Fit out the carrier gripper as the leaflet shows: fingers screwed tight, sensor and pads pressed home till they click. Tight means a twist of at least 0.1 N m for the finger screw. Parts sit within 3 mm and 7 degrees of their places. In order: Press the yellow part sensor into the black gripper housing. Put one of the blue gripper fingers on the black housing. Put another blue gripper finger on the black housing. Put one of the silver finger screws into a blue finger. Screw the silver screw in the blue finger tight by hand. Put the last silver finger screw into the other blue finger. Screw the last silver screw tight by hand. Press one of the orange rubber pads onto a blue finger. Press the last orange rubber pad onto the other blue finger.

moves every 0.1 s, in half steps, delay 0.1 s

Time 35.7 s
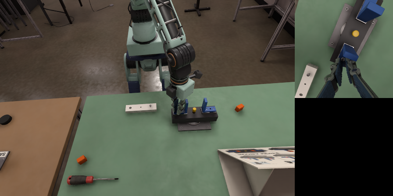C550 R516651355500600500550500414010e488524416

R498506508500618500500
R500506509500618500500
R501506507501618498500
R503506508501618498500
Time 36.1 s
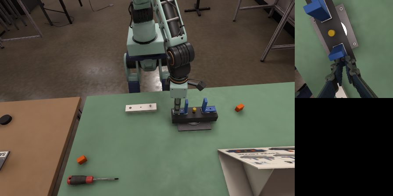C550 R516651356500600500477500403009e494523418

R504506506502610501500
R503506504502572501500
hold
hold
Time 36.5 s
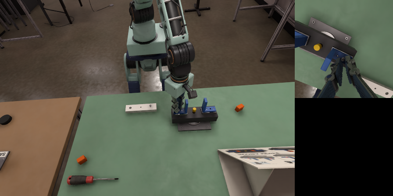C550 R516651357500600500424500435009e499522420

R499506502500502500500
hold
R500506500500494500515
R498502499500454500510
R496498495500408500505
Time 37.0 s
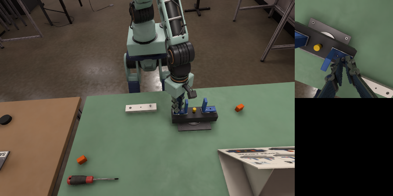C550 R516651357500600500425500434010e499522420

R496498494500388500500
R496498494500384500500
R499500493500386500500e474504489
R502502492500386500500
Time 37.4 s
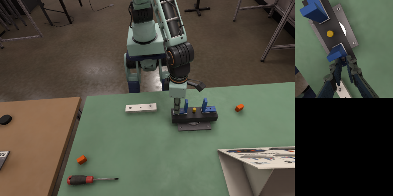C550 R515650356500600500503500400015e491523417

R504504493500386500500
R503504495498402499485
R500504500498482499500
R498506504500568500500
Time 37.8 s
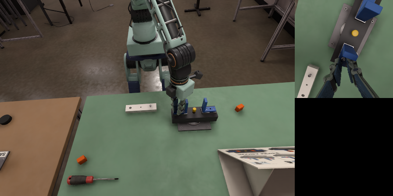C550 R516650354500600500569500427013e487524415

R496504507500608500500
R498504508500618500500
R500504509500620500500
R501504507501618498500
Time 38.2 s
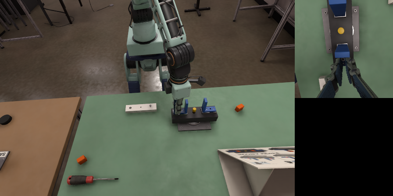C550 R516651355500600499498499400010e494522418

R503504508501618498500
R504504506502602501515
R502500501502520501509
R499498497500434500505
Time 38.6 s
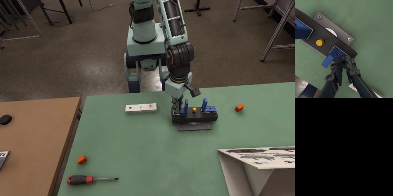C550 R516650357500600500432500427013e498522420

R497498496500392500500
R496498494500384500500
R499500493500386500500
R502502492500386500500
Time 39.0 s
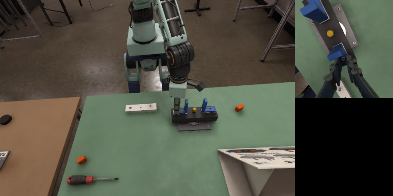C550 R516650356500600500492500400016e493523418

R504504493500384500500e473510486
R503504495500402500485e479508489
R499506497498482499500
R496506503498568499500
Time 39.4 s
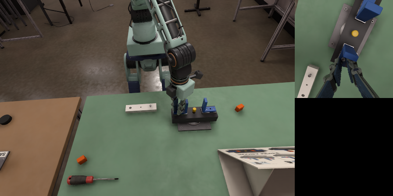C550 R516650354500600500568500427015e487524415

R496504507500608500500
R498504508502618501500
R500504509500618500500
R501504507500618500500
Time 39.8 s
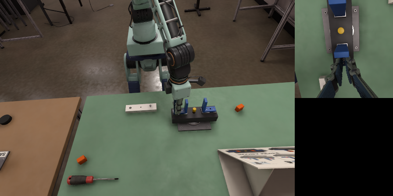C550 R516651355500600500509500400010e492523417

R503504508500618500500
R504504506500602500514
R502500501500522500509
R497498496500434500505
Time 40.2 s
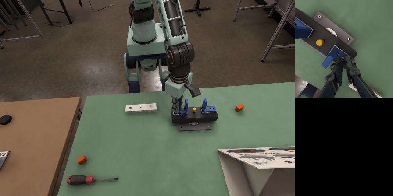C550 R516651357500600500433500426010e498522420

R496498495500394500500
R496498494500386500500
R501500494500386500500e474504489
R502502492498384499500
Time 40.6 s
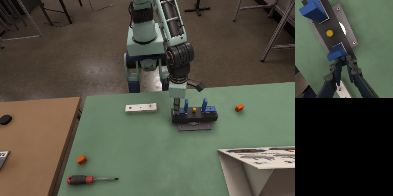C550 R515650356500600500491500400015e493523418

R504504493498386499500
R503504495500402500485
R501504498500482500500
R496504503500568500500
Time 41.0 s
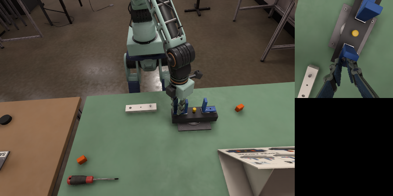C550 R516650355500600500568500426015e487524415

R496504507500608500500
R496504507500618500500
R498504508500618500500
R501504507500618500500
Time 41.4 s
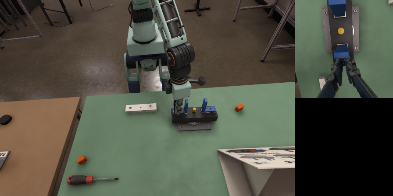C550 R516651355500600500509500400010e492523417

R503504508500616500500
R504504506500608500500
R502504505500568500500
hold
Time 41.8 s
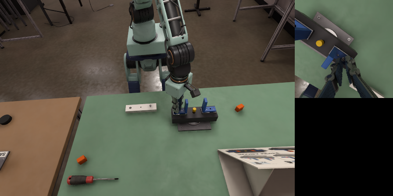C550 R516651357500600500430500428010e499522420

R499504502500504500500
hold
R499504502500492500514
R498500499500452500509
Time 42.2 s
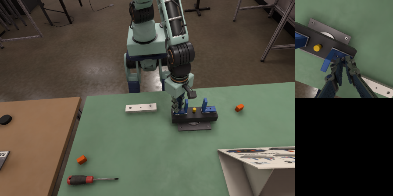C550 R516651357500600500423500436010e500522420

R495498497500406500505
R496496495500386500500
R496496494500382500500e473502491
R499498493500382500500
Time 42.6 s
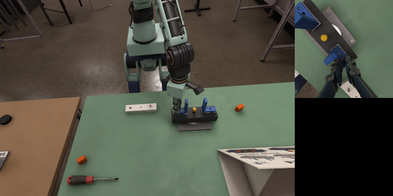C550 R516650356500600500480500402015e494522418

R502502492500384500500
R504504493498386499500
R503504495498402499485
R500504500500480500500
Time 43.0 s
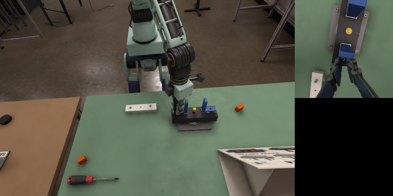C550 R516650355500600500554500416015e488524416

R497504505500568500500
R496504507500610500500
R498504508500616500500
R500504509502616501500
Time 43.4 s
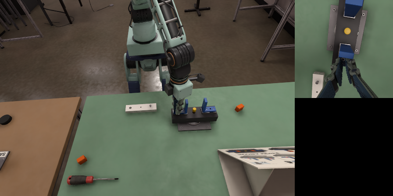C550 R516651355500600499530499405010e490523417

R501504507501618498500
R503504508501618498500
R504502506500602500514
R501500503502522501509
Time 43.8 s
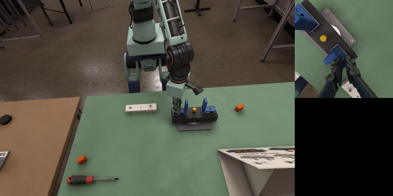C550 R516651356500600500439500421010e499522420

R496498498502434501505
R495498493500392500500
R497498492498386499500
R501498494500386500500
